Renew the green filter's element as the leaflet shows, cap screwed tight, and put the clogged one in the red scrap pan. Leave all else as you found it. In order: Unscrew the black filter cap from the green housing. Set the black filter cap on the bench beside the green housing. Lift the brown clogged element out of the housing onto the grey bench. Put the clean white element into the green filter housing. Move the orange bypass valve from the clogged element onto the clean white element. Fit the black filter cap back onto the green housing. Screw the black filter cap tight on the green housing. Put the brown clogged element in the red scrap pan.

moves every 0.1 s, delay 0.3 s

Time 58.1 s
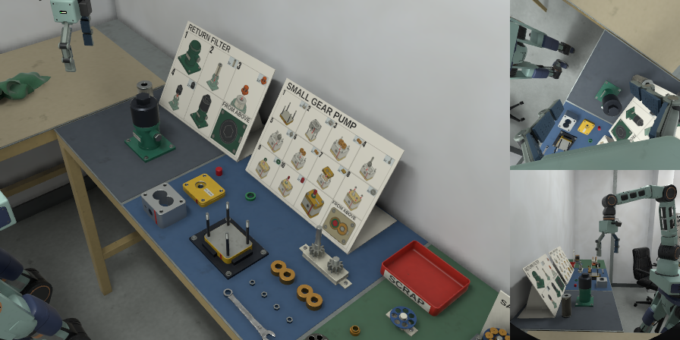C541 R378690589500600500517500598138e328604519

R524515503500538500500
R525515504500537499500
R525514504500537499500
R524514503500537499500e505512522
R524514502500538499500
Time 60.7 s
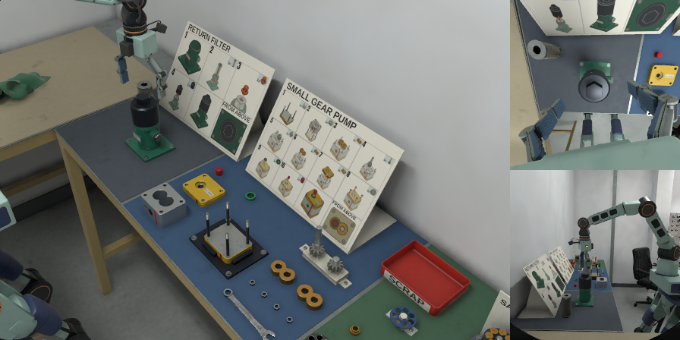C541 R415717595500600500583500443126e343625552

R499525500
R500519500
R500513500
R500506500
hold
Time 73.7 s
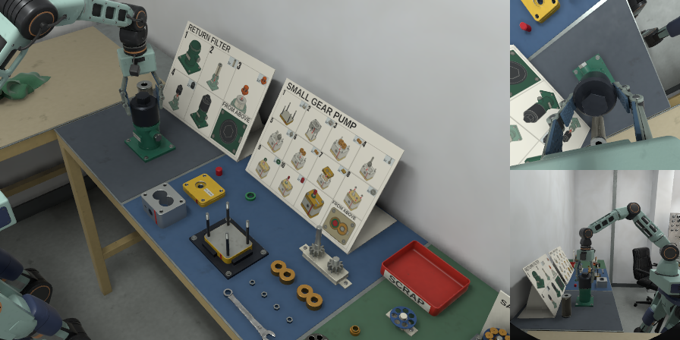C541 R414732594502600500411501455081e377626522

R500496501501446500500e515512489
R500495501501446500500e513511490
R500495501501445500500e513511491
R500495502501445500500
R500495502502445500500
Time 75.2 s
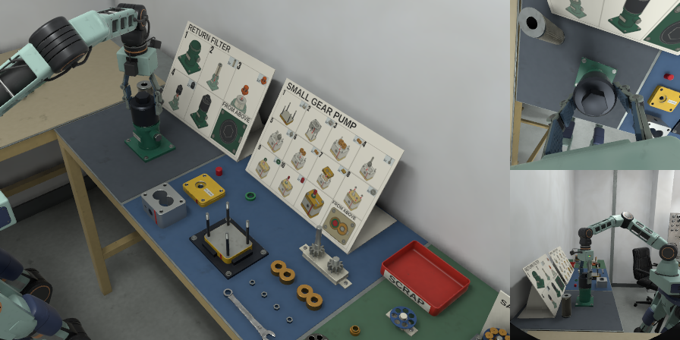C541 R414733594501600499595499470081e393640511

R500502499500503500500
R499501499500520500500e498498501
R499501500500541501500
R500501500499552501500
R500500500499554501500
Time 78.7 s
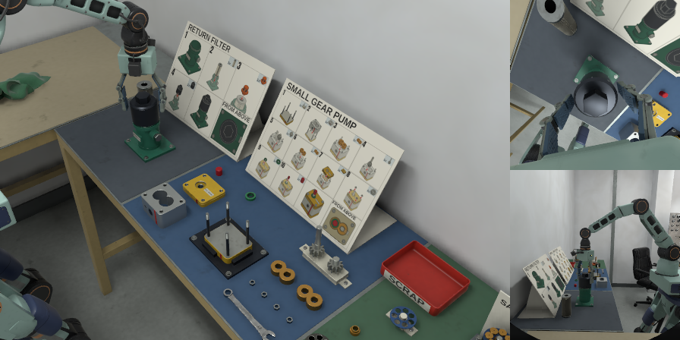C541 R414731595500600500599500489097e357623541

R500500500
R500500500500500500460
R500500500500499500460
R500500500500500500460
R500500500500500500460
R499501500500500500490
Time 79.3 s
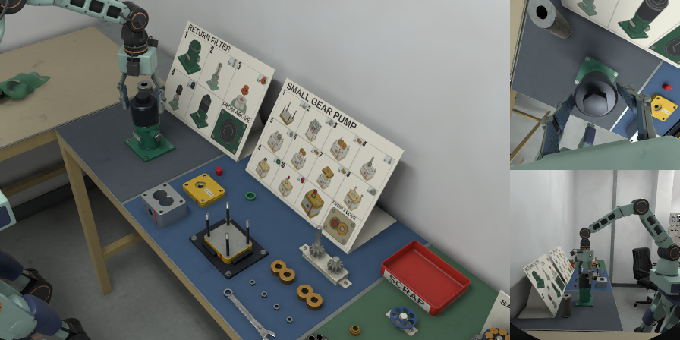C541 R414731595500600500599500485091e357623541

R499501500500500500490
R499501500500497500490
R499500500501480500500e506499493
R499500500501459500500
R499500500501448500500
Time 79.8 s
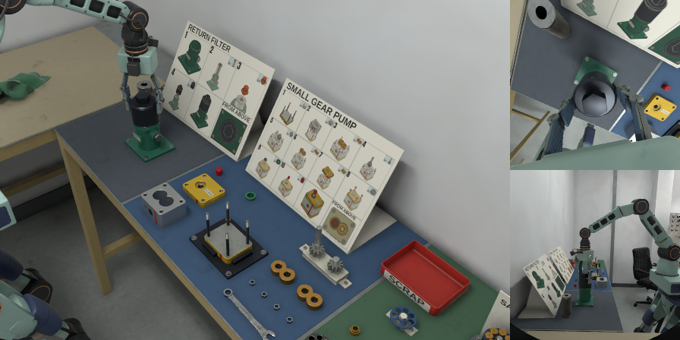C541 R414731595500600500599500485080e357623541

R499500500501448500500
R499500501501447501500
R499500501501446501500
R499499501501446501500
R499499501501447501500
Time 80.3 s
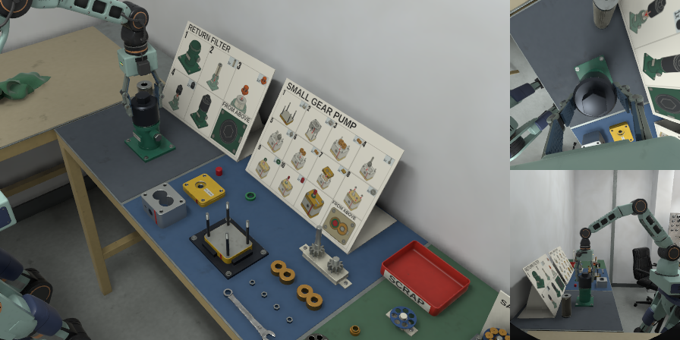C541 R414731595501600500580500560080e361622537

R499499501502447501500
R499499501502447501500e513501487
R499499501502447500500
R499499501502447501500
R499498501502446501500
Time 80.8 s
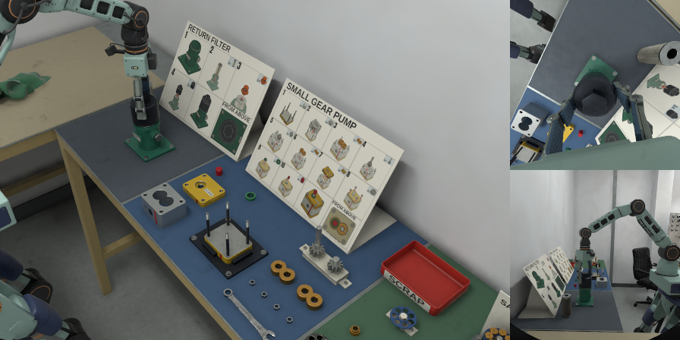C541 R414731595500600499492501600080e366623533

R499498501502447501500
R499498501503447501500
R499498501503448502500
R499498501502447502500e515506486
R499497501501447502500
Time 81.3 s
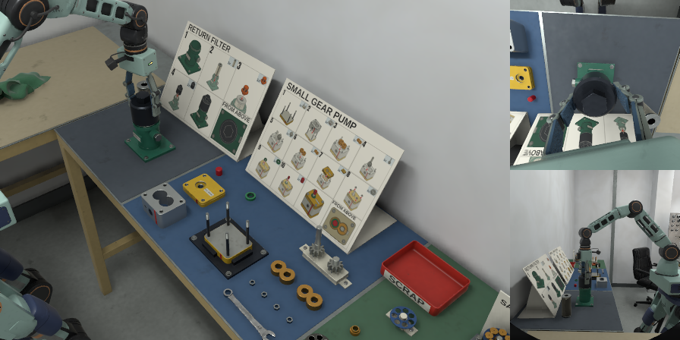C541 R414732595502600498412502547080e371624528

R499497501501448502500
R499497501501447502500
R499497501501447502500
R499497501501447502500
R499496501501447501500
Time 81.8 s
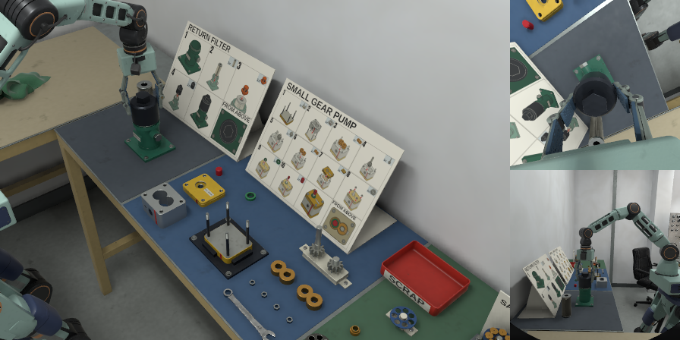C541 R414732594502600499412501452080e377626522

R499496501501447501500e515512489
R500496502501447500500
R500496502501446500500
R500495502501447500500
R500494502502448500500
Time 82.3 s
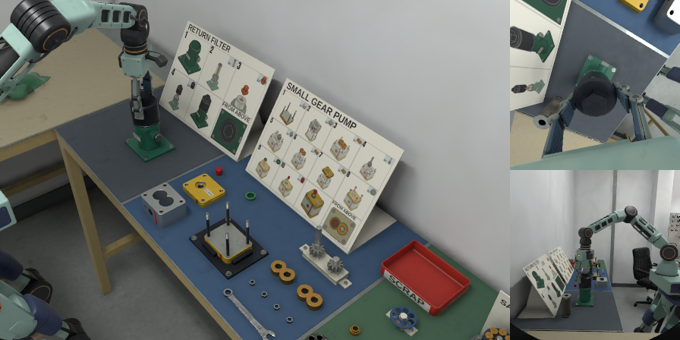C541 R414732594500600500493500400080e384631517

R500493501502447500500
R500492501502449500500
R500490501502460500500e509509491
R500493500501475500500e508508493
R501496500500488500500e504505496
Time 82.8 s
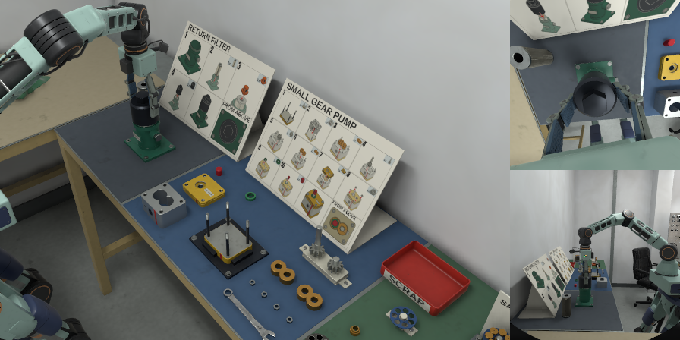C541 R414731594500600499580499441080e390637513

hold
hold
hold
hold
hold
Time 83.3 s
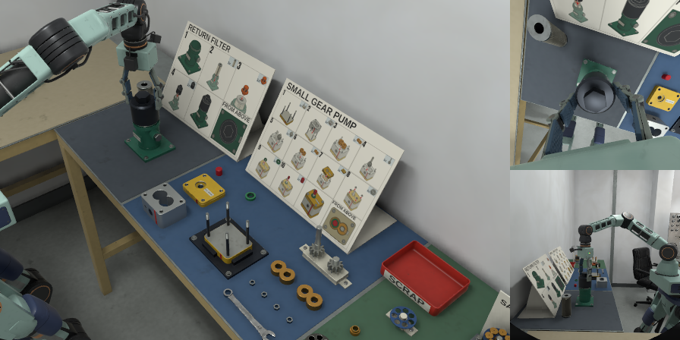C541 R414729595500600500595500470081e393640510

R499501499
hold
hold
R499501499500500500516
hold
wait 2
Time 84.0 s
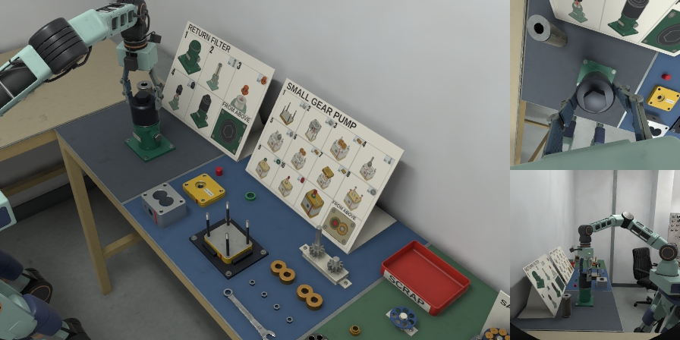C541 R414729595500600500595500470080e393640510

hold
hold
R500501500500502500500
R500502500500506500500
R500504500500510500500
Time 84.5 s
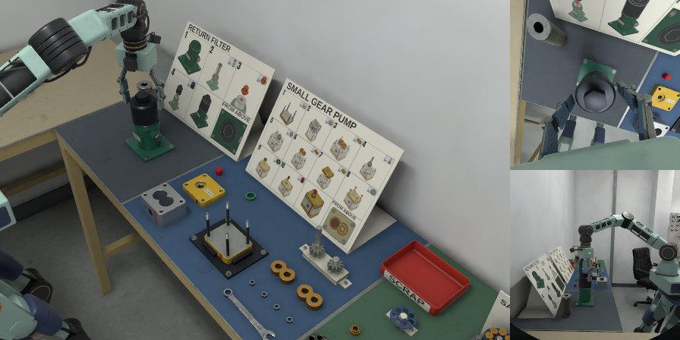C541 R414729595500600500595500470097e393640510

R500505500500513500500
R500505500500515500500
R500505499499516501500
R500505499500515501500
R500504500500513500500
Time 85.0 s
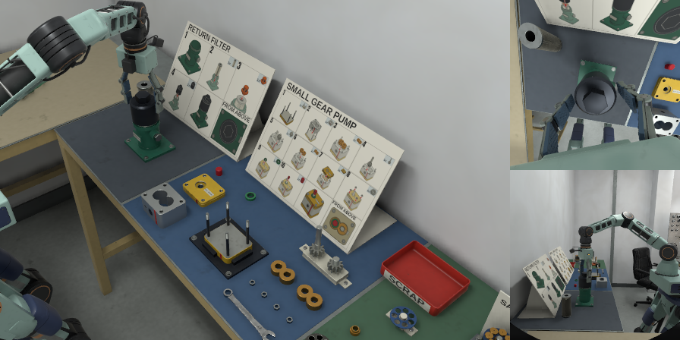C541 R414731595500600500589500454097e393639511

R500503500500509500500
hold
hold
R500500500500500500460
R500500500500500500460
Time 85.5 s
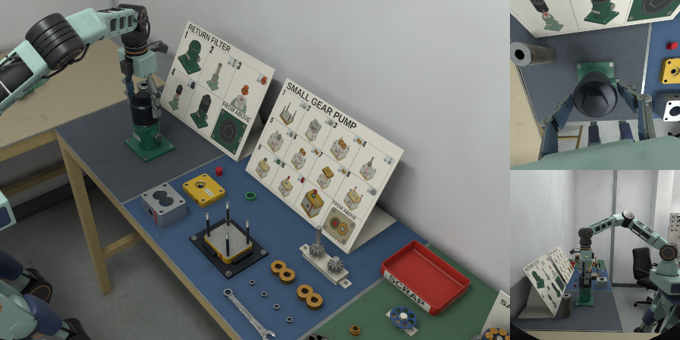C541 R414733594500600500576500435097e392638512

R500500500500500500460
R500500500500500500460
R500500500500500500490
R500500500500500500490
R500500500500500500490
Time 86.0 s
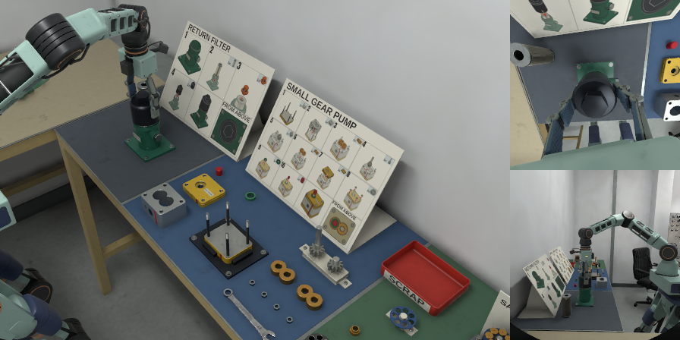C541 R414733594500600500576500435081e392638512

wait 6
R500499500
hold
hold
R500498500500492500500
R501496500500484500500
R500493499500481499500
R500492499501481499500
R500492499501486500500
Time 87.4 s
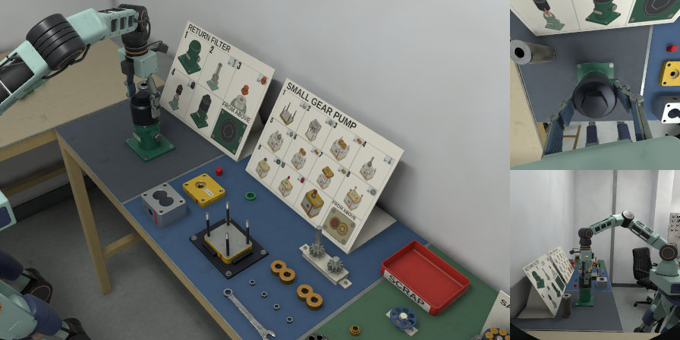C541 R414733594500600500580500440081e392639512

R501493500500491500500
hold
hold
R500496499501496500500
R500495499501493500500e503503496
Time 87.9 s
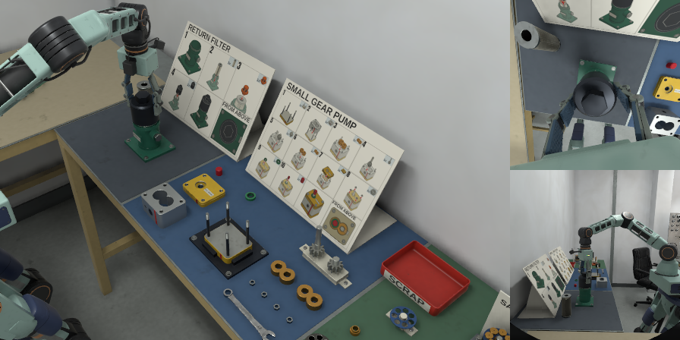C541 R414732594500600499590500457081e393640511

R499494500500491500500e505506496
R500493500500491500500e506508496
Re504505497
hold
R500499500500500500500
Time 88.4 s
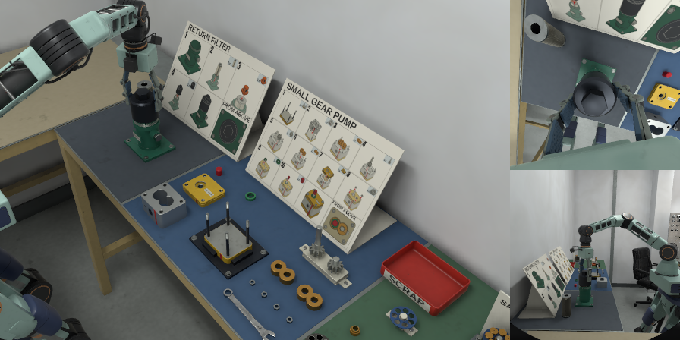C541 R414729594500600500595500469081e394641510

hold
R500498500
R499492500
R499485500500501500500
R498476500500508500500
R495471500500514500500e491487499
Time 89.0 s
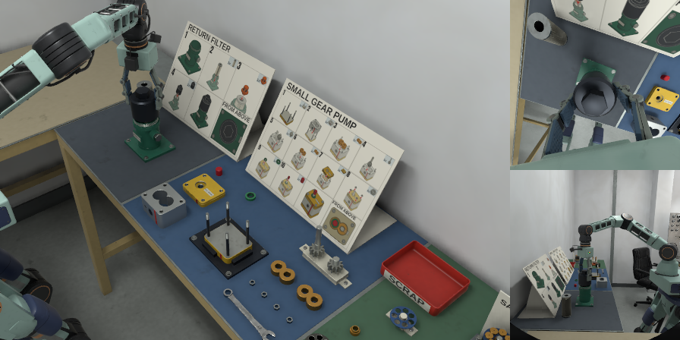C541 R414728594500600500596500472081e395642509

R486474500499517500500e489485499
R476484501499519500500
R467493503500519500500
R461499504500518500500
R459503504499518501500
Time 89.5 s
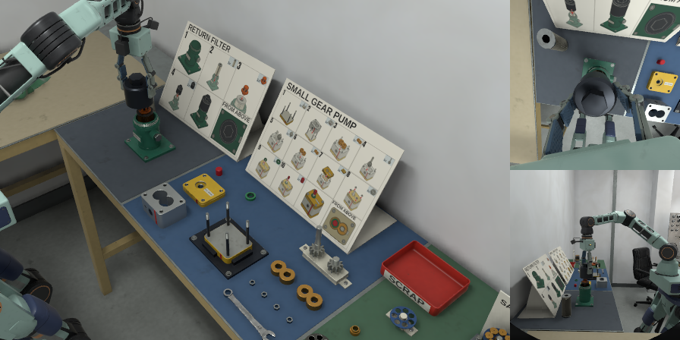C541 R410716594500600500588500452081e391636508

R460505504499519501500
R465508503500518501500
R470512502500518501500
R476519502500518501500
R482524502500518500500
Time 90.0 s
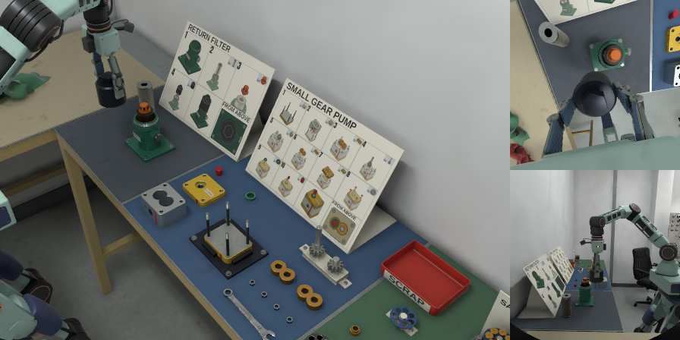C541 R389717596501600500565499424081e382627510

R488530501500519500500
R494534500500519500500e505508512
R497538500500519501500e508512513
R499539500500518501500
R499540500500518500500
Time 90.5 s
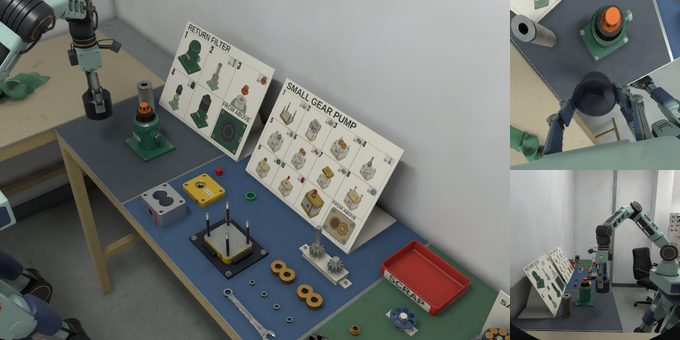C541 R379731597501600500535500406081e378624515

R500539500500518500500
R500531500500515500500
R500523499500510500500
R500514499500505500500
R499509500
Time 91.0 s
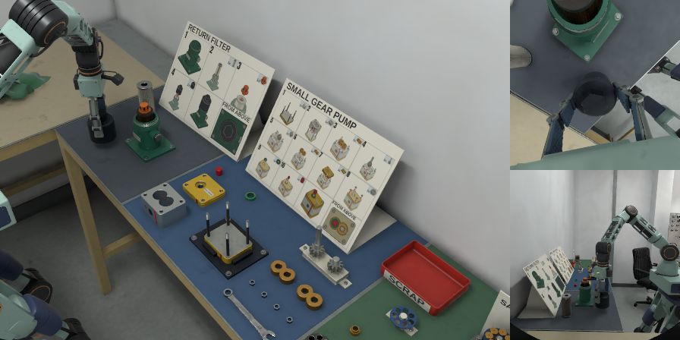C541 R379753597500600500501500400081e381631524

hold
hold
R500500500
hold
R500501500500500500525
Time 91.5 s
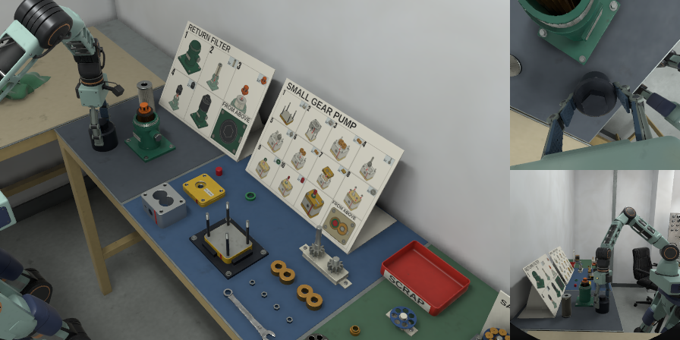C541 R379758597500600500495500400081e382634527

hold
hold
hold
hold
hold
R500499500
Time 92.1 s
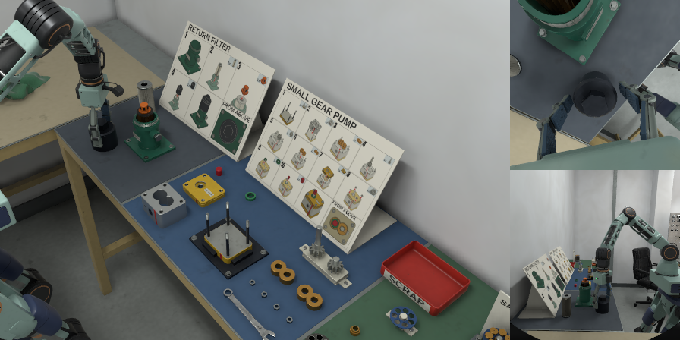C541 R379759597500600500495500400106e382634527

R500494500500503500500
R500487500500506500500
R500475500500511500500
R500465500499515500500
R501459499499518500500
R501458499499518500500e484480487
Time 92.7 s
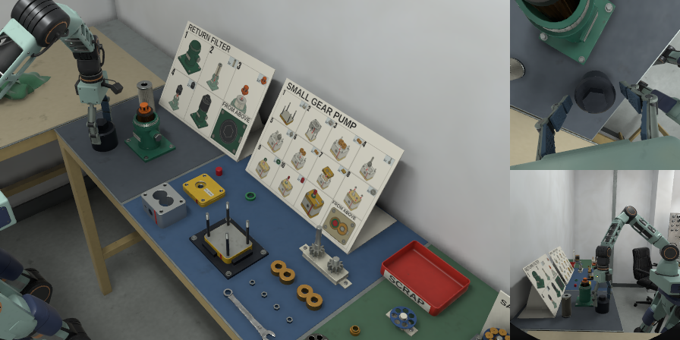C541 R379755597500600500488500401106e381632526

R503460500500518500500e485483488
R506464500500518500469e485486490
R512470499499519500500e489490493
R520476499499519500500
R529484498500519501500
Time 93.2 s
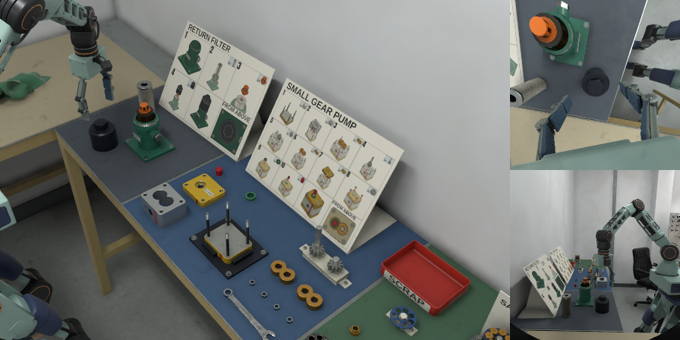C541 R380733597500600501456501410106e372621520

R535491497500518501500
R539496497499518500500
R542498497499519500500
R543500496500519500500
R541502496500519499500
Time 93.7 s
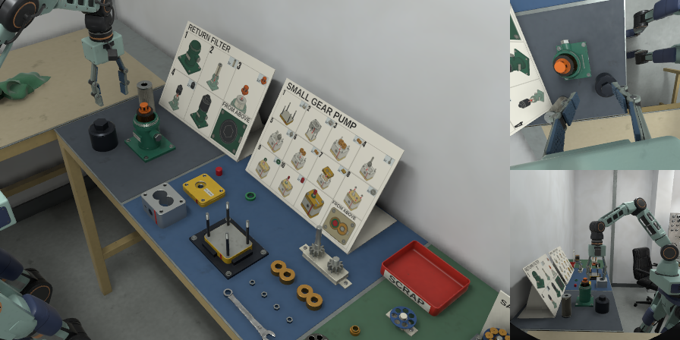C541 R394723596500600500427500431075e371619517

R529512498500518499500
R517522500500517500500
R508527500500513500500
R502524500500508499500
R499519500500504499500
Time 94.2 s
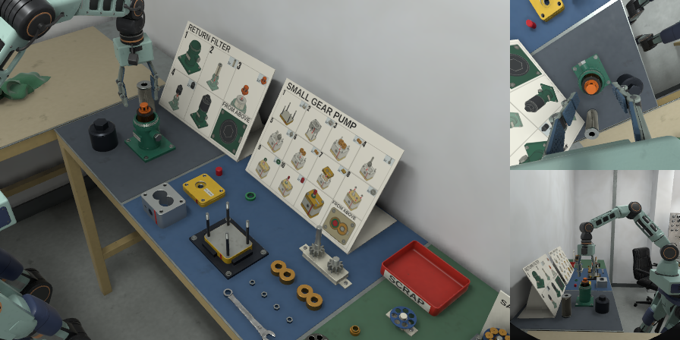C541 R413726594499600500408500461075e377625519

R499514500
R500508500
R500503500
hold
R500499500500500500460
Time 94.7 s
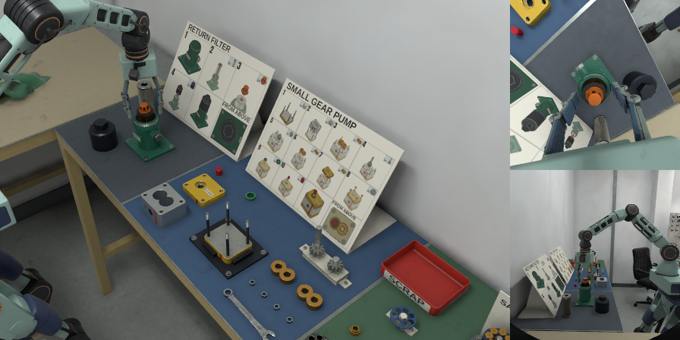C541 R414736594500600500404500471075e380629522

R500499500500500500460
R500500500500500500460
R500500500500500500460
R500500500500500500460
R500500500500500500490
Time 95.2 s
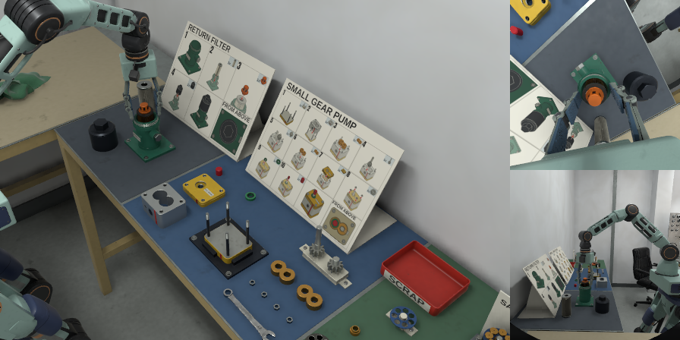C541 R414736595500600500404500471060e380629523

R500500500500500500490
R500500500500500500490
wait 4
R500494500
R500485500
R500471500
R500458499e491488491
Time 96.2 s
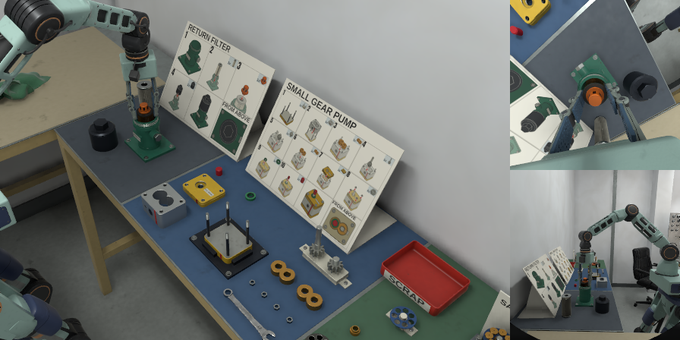C541 R414736594500600500404500471048e380629523

R501450500
R500449497
R496459483
R492473467
R489488454
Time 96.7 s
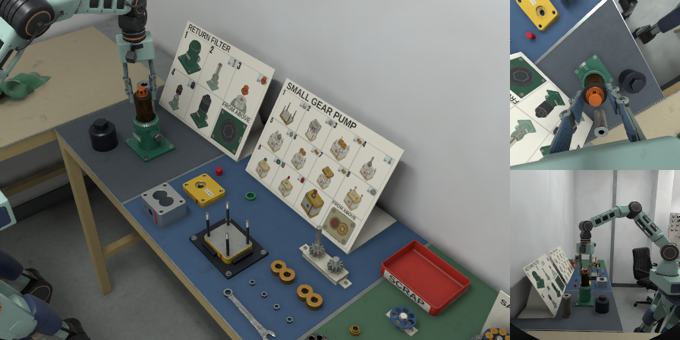C541 R414719594500600500404500471048e376624519

R488502450
R488515451499500500500
R489526456
R492538469
R496547482
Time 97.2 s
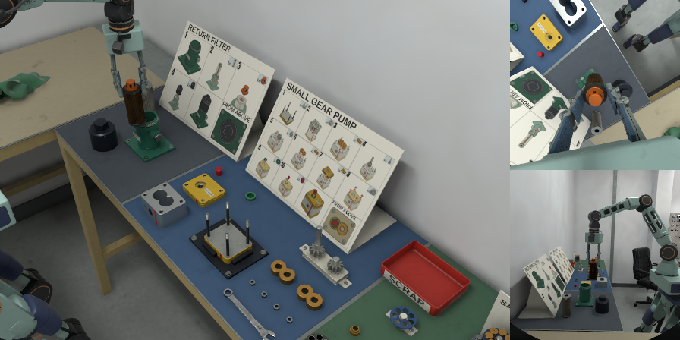C541 R410708576500600501404500471048e363612506

R499550494
R499547499e526515505
R499535501
R499523500
R500514500
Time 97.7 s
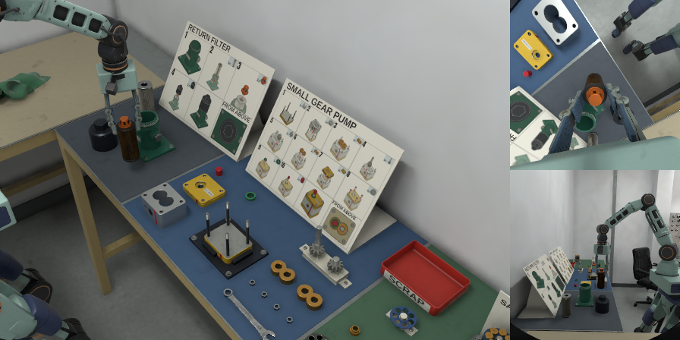C541 R407729562500600500404500471048e363612502

R500509500
hold
hold
R500502500500500500527
hold
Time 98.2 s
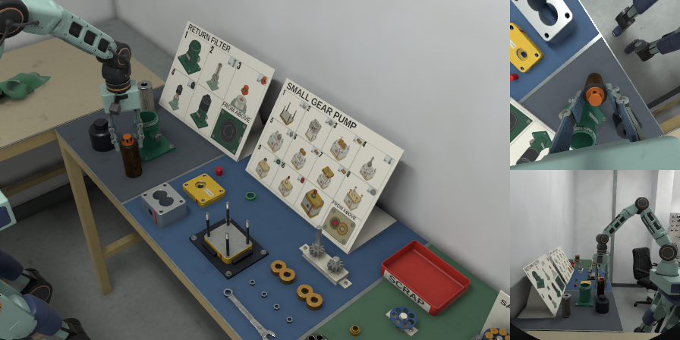C541 R407742562500600500404500471048e370616504

hold
hold
hold
hold
R500497500
